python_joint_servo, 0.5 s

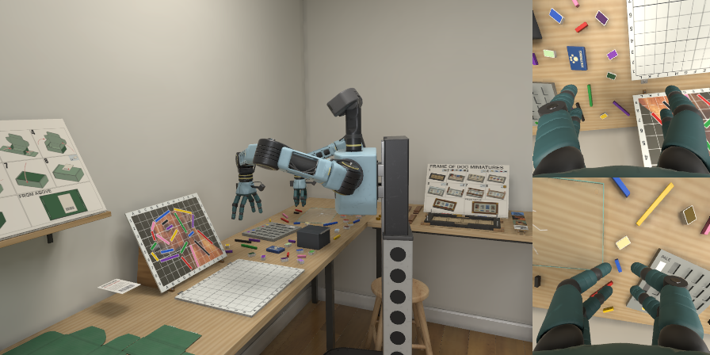R joints 19 107 -34 113 -80 71 103, 361 -465 120, 0 0 -100, 0 100 0, 25, tips 19 -20 131, 19 20 131, -19 20 131, -19 -20 131. L joints 114 27 -111 94 -69 80 131, 480 83 198, 0 0 -100, 35 94 1, 112, tips 19 66 131, 19 -66 131, -19 -66 131, -19 66 131. Torso joints 657. Base. Camera -31 1604 585, 27 -95 -15, -96 -26 -4
right.servo_j([0.336, 1.873, -0.596, 1.967, -1.391, 1.241, 1.799])
right.gripper.move(0.025)
right.move_thumb(0.019, -0.020, 0.131)
right.move_index(0.019, 0.020, 0.131)
right.move_middle(-0.019, 0.020, 0.131)
right.move_ring(-0.019, -0.020, 0.131)
left.servo_j([1.998, 0.466, -1.934, 1.638, -1.205, 1.395, 2.281])
left.gripper.move(0.112)
left.move_thumb(0.019, 0.066, 0.131)
left.move_index(0.019, -0.066, 0.131)
left.move_middle(-0.019, -0.066, 0.131)
left.move_ring(-0.019, 0.066, 0.131)
torso.move(0.657)
base.move(0.000, 0.000, 0.000)

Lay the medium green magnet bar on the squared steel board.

right.servo_j([0.339, 1.879, -0.600, 1.973, -1.388, 1.237, 1.801])
right.move_thumb(0.019, -0.020, 0.132)
left.servo_j([2.000, 0.470, -1.934, 1.645, -1.206, 1.395, 2.284])
base.move(0.087, -0.033, -0.022)
